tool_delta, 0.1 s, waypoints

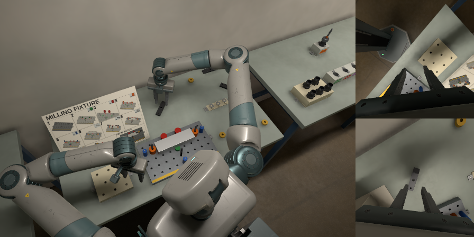R -48 1051 797, 1 100 -1, 99 -1 -17, 45. L -148 978 348, 0 100 0, -97 0 24, 60. Base. Camera 1136, 3 83 55, 100 -4 0

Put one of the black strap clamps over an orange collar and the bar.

R514493539501501517500 L500500499500500499500 B500501500
